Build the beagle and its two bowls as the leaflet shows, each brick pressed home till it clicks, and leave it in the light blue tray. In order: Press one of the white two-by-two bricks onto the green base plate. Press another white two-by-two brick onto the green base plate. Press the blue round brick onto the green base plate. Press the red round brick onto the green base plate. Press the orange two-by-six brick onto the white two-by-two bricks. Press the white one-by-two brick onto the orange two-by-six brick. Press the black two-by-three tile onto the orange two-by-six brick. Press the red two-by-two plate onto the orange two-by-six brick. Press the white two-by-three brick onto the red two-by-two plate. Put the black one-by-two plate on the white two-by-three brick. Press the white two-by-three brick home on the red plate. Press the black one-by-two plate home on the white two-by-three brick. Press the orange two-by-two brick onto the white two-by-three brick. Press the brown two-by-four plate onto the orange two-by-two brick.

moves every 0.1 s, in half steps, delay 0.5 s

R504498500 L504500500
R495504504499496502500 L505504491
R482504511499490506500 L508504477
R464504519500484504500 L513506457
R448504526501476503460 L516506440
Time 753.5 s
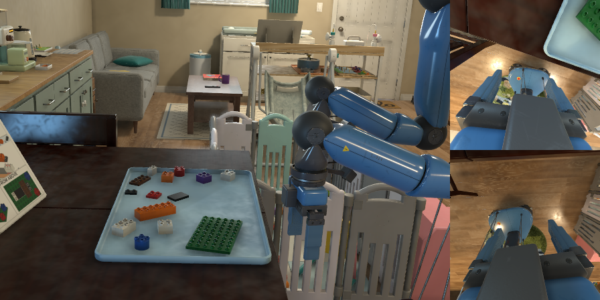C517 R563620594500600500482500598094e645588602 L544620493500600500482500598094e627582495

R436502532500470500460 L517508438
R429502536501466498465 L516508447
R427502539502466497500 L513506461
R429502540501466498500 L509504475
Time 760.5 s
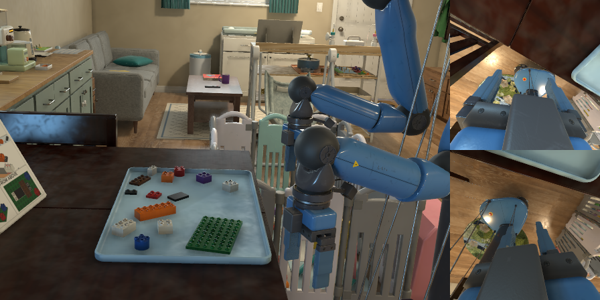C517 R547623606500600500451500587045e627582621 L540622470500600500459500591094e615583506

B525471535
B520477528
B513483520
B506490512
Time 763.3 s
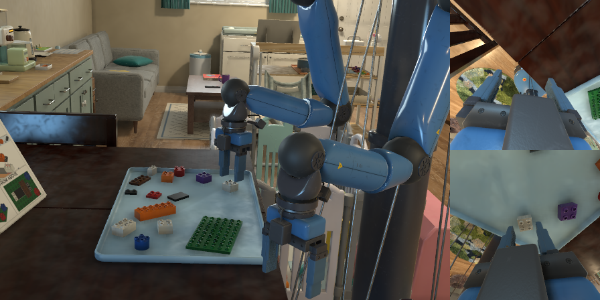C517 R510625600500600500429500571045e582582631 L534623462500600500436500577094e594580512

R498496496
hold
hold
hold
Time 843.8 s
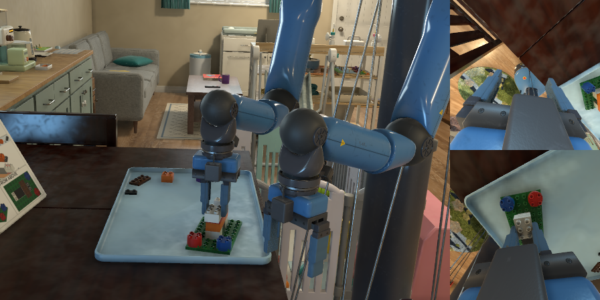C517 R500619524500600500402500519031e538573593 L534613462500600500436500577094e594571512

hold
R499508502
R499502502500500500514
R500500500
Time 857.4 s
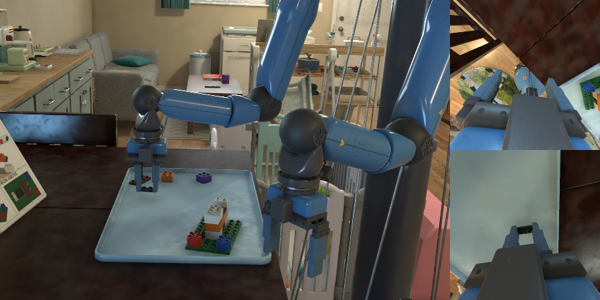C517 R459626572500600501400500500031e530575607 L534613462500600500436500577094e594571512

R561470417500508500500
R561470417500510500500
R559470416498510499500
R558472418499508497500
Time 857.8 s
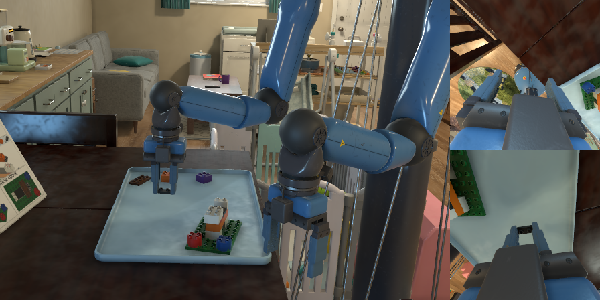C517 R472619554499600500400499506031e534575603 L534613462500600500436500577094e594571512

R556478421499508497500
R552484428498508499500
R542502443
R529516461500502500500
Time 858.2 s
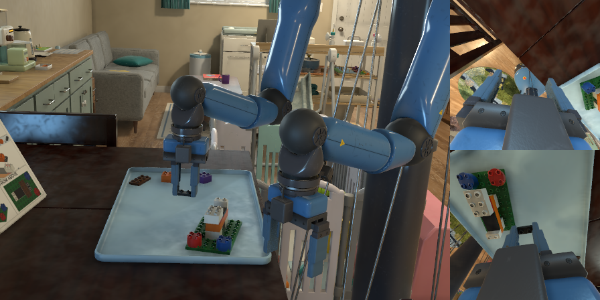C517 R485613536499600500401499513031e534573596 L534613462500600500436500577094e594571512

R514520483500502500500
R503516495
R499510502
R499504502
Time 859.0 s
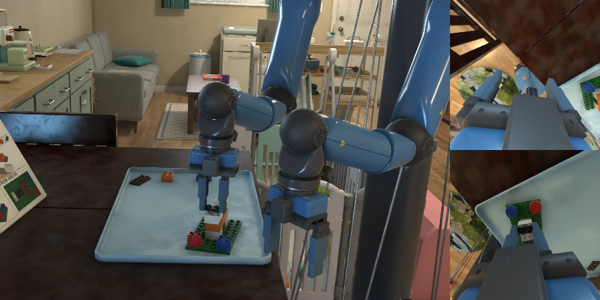C517 R498614518500600500402500519031e535571587 L534613462500600500436500577094e594571512

R502500504
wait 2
R500502500
R500504500
R500504500
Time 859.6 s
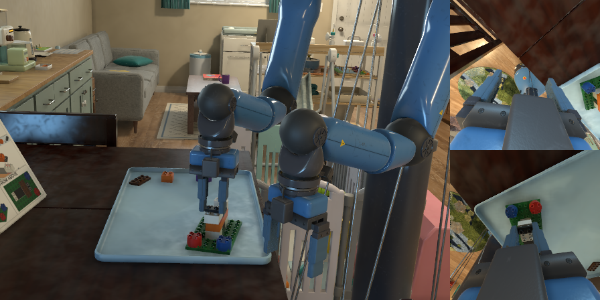C517 R498614518500600500402500519031e536571587 L534613462500600500436500577094e594571512

R500504500
hold
hold
R500506500
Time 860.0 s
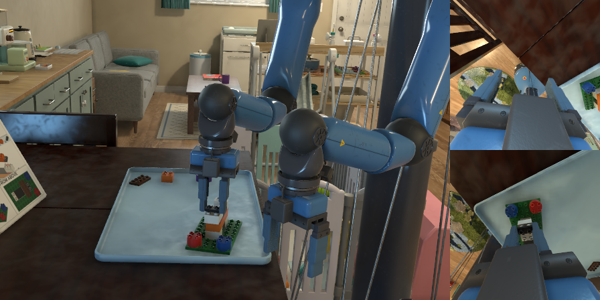C517 R499615518500600500402500519031e536571587 L534613462500600500436500577094e594571512

R500510500
R500512500499500497500
R501514503500500496500
R501514503
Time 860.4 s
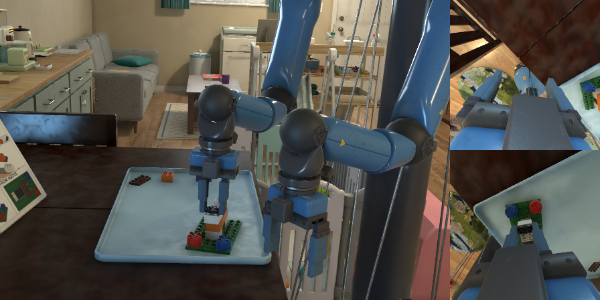C517 R498615518500600500402500519031e536571587 L534613462500600500436500577094e594571512

hold
hold
R501514503
hold
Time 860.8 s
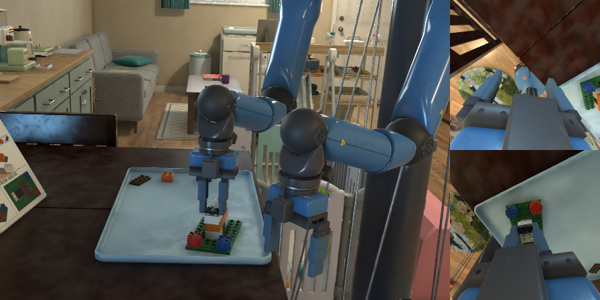C517 R498615518501600499402502519031e535571587 L534613462500600500436500577094e594571512

hold
R501516503
hold
hold
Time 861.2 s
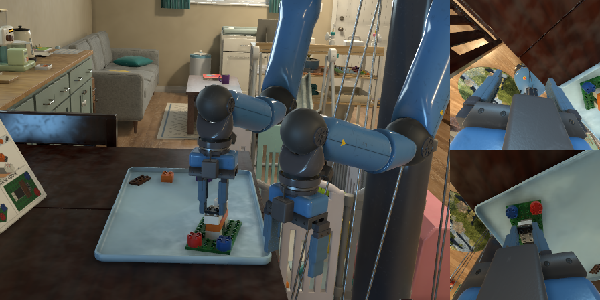C517 R498615518501600499402502519031e535571587 L534613462500600500436500577094e594571512

hold
hold
R502508505498500499500
hold
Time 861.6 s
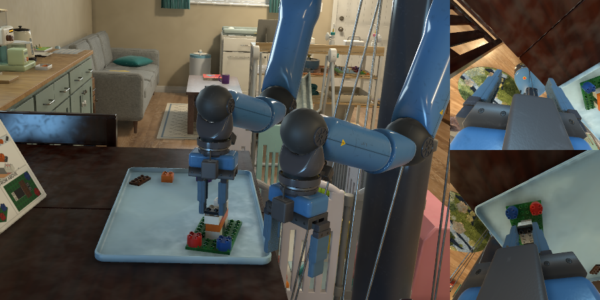C517 R498616518502600499402502519031e535571587 L534613462500600500436500577094e594571512

R502510504498500499500
hold
hold
hold
hold
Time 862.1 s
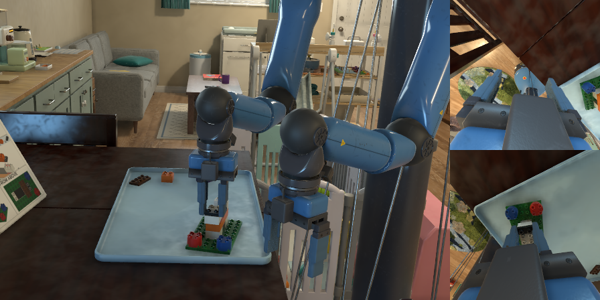C517 R498616518501600498402502519031e535571588 L534613462500600500436500577094e594571512

R502506505
R502502505501500498513
hold
R501500503
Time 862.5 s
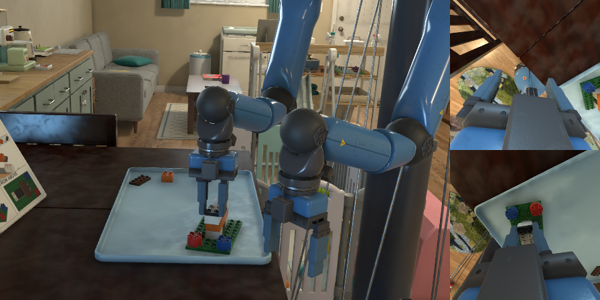C517 R498616518501600497402502519031e536571588 L534613462500600500436500577094e594571512

hold
hold
hold
hold
hold
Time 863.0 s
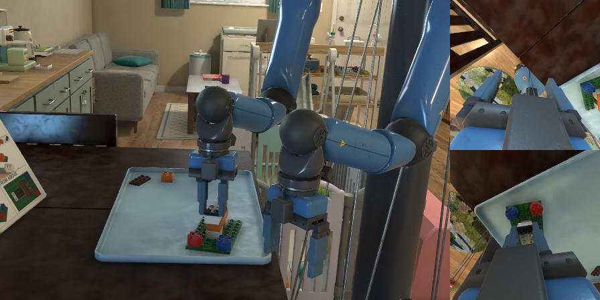C517 R498616518502600498402502519031e536571588 L534613462500600500436500577094e594571512

R501484503503500502500
R501468510504500505500
R506474526
R510488540
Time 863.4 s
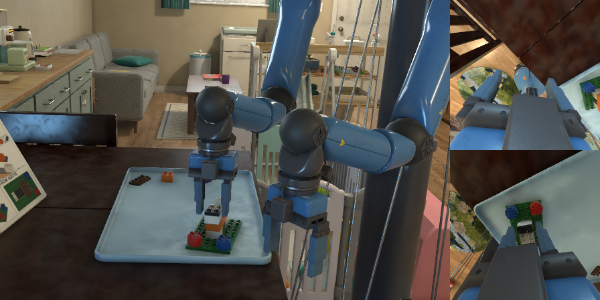C517 R498616518502600498402502519044e536571588 L534613462500600500436500577094e594571512

R506502531
R504512514
R501510503
R500504500
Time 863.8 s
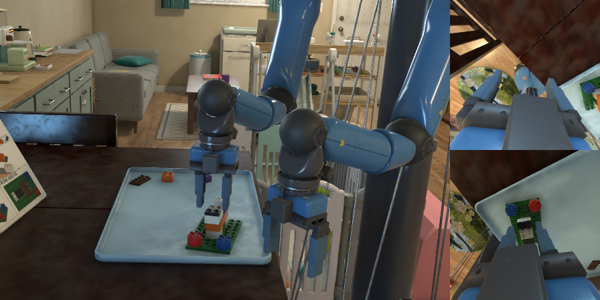C517 R499611522500600500402500519044e536572589 L534613462500600500436500577094e594571512

hold
R500500500500500500464
hold
hold
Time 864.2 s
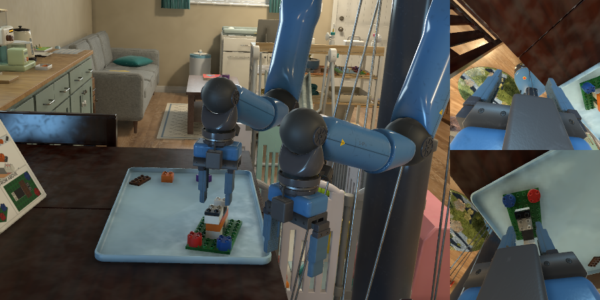C517 R500613525500600500402500519044e538573593 L534613462500600500436500577094e594571512

hold
hold
hold
hold
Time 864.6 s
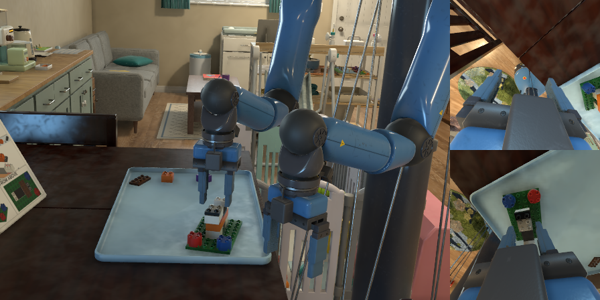C517 R500613525500600500402500519044e538573593 L534613462500600500436500577094e594571512

hold
hold
hold
R500504500
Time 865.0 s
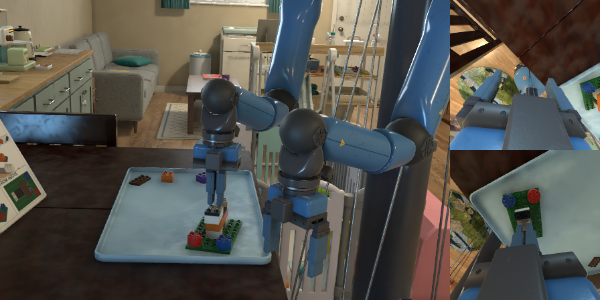C517 R500613525500600500402500519006e538573593 L534613462500600500436500577094e594571512

R499508502
R501508503
R502508501
R500510500
R500512500
R500514500
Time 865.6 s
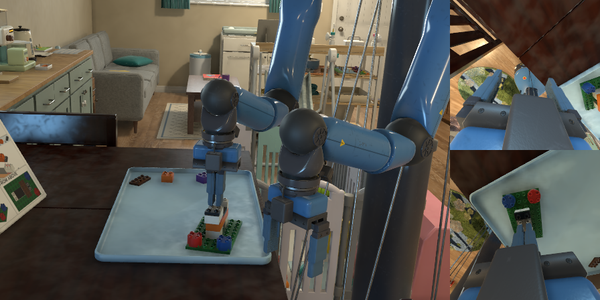C517 R500614525500600500402500519006e538573593 L534613462500600500436500577094e594571512

R499514497
R499514497
hold
hold
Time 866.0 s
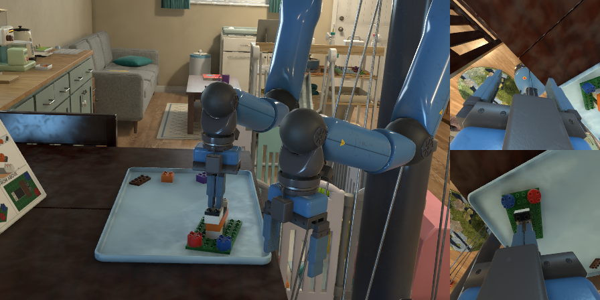C517 R500615525500600500402500519006e538573593 L534613462500600500436500577094e594571512

hold
R499506497
R499498497
R499488497
R500482500
R502486501
hold
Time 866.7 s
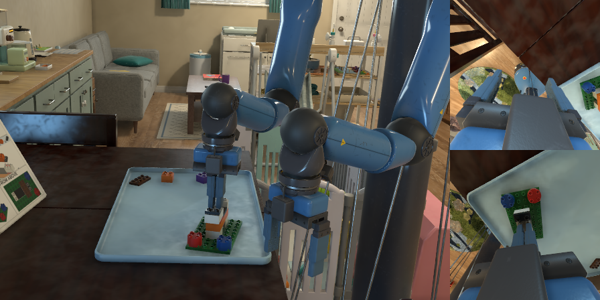C517 R500615525500600500402500519006e538573593 L534613462500600500436500577094e594571512

hold
hold
R496496486
R492494473
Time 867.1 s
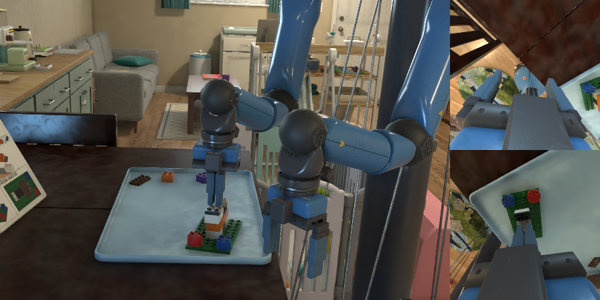C517 R500612525500600500402500519006e538573593 L534613462500600500436500577094e594571512

R494496467
R495502472
R496506482500498500500
R498508495
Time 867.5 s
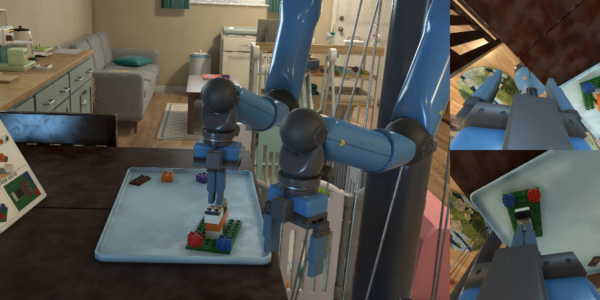C517 R499612523500600500402500519006e537573592 L534613462500600500436500577094e594571512

R500506500500500500500
R501504503
R501504503
R502506501
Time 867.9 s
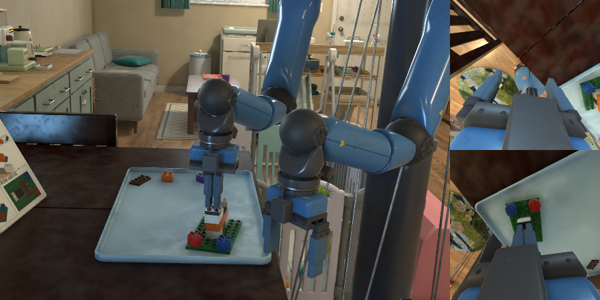C517 R498612518500600500402500519006e535571587 L534613462500600500436500577094e594571512

hold
R501506503
hold
hold
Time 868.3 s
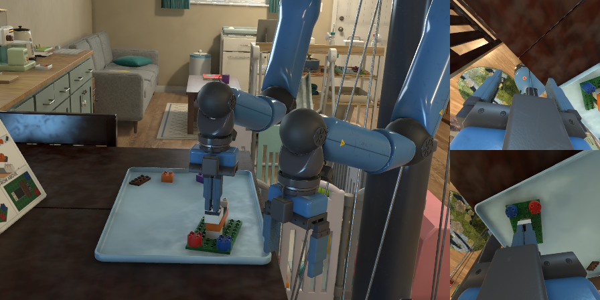C517 R498613518500600500402500519006e535571587 L534613462500600500436500577094e594571512

R501500503
R501492503
R499482502
R500476500
R502482501
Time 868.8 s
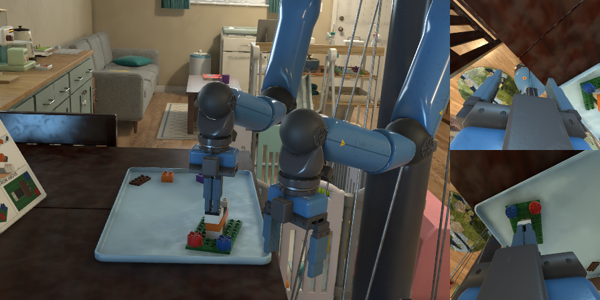C517 R498613518500600500402500519006e535571587 L534613462500600500436500577094e594571512

R502494501
hold
hold
R493502517
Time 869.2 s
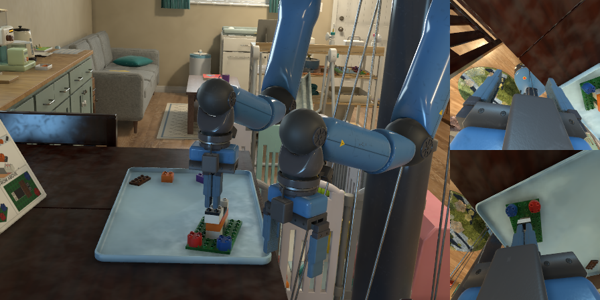C517 R498610518500600500402500519006e535571587 L534613462500600500436500577094e594571512

R486504536500498500500
R479508562
R472510581500496500539
R468512592500494500500
R467512599
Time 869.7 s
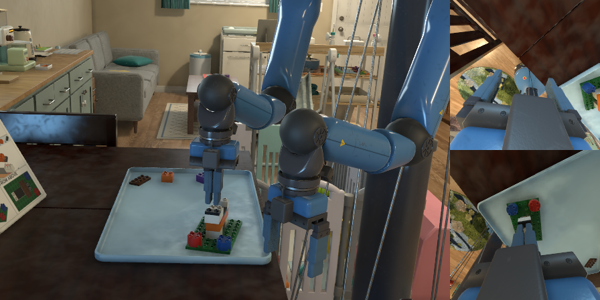C517 R498610520500600500402500519006e535571587 L534613462500600500436500577094e594571512

R466514600502496501500
R465514598502496501500
R465514598502496501500
R464514599500496500500
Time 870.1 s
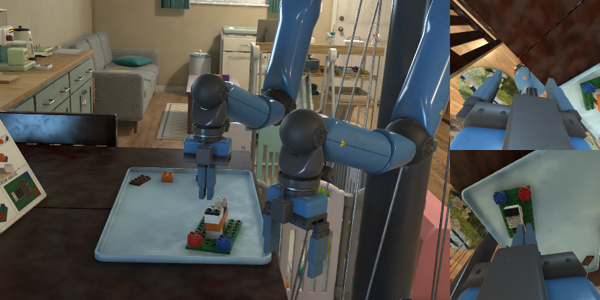C517 R493611533500600500401500516006e537575598 L534613462500600500436500577094e594571512

R464514599500494500500
R467512599502494501500
R466512600502496501500
R464514599502496501500
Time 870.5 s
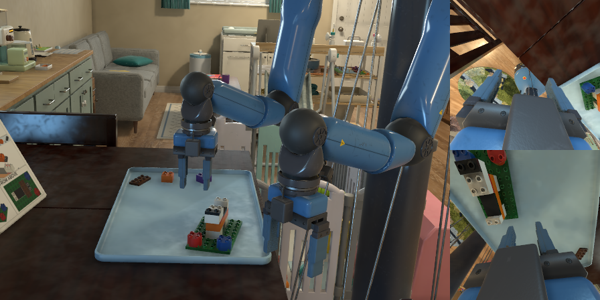C517 R484615558500600500401500513045e542577609 L534613462500600500436500577094e594571512

R463514598502496501500
R465514598502496501500
R467514594502496501500
R469514588502496501500
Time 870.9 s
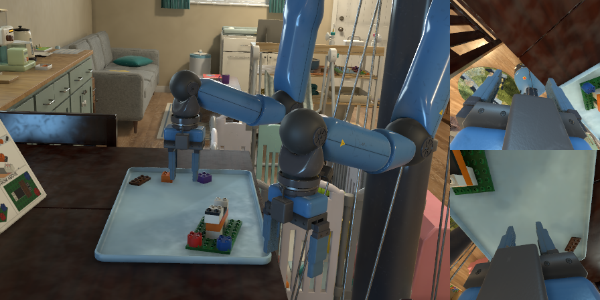C517 R478617577501600499400501509045e546578615 L534613462500600500436500577094e594571512

R474516570
R482518552502498501500
R488518530
R494516510
